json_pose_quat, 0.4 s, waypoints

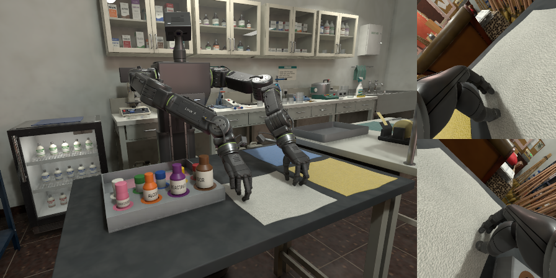R 710 -59 14, 0 0 -100, 100 -1 0, 19, tips 13 24 105, 21 50 107, 5 60 105, -8 34 56, -18 33 50. L 713 136 14, 2 0 -100, -100 1 -2, 32, tips 13 -11 105, 21 -51 107, 6 -61 105, -8 -34 55, -18 -33 50. Base. Camera 1228 -396 327, -88 41 -23, 42 90 -4
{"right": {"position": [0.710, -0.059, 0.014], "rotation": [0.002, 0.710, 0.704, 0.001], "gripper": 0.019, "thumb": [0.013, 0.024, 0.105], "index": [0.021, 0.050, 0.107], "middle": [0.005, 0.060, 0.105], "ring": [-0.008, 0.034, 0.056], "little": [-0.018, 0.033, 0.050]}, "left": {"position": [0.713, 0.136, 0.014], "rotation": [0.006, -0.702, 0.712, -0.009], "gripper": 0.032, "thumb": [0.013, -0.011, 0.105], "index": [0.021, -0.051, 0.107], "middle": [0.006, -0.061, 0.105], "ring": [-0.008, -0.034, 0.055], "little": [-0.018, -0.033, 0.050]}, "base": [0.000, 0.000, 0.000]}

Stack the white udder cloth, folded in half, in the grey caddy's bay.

{"right": {"position": [0.709, -0.058, 0.012], "rotation": [0.000, 0.710, 0.704, -0.001], "gripper": 0.000, "thumb": [0.013, 0.031, 0.105], "index": [0.020, 0.049, 0.106], "middle": [0.005, 0.061, 0.106]}, "left": {"position": [0.712, 0.136, 0.011], "rotation": [0.005, -0.702, 0.712, -0.008], "gripper": 0.000, "thumb": [0.017, -0.054, 0.089], "index": [0.015, -0.027, 0.097], "middle": [0.005, -0.040, 0.098], "ring": [-0.008, -0.034, 0.052], "little": [-0.017, -0.033, 0.048]}}
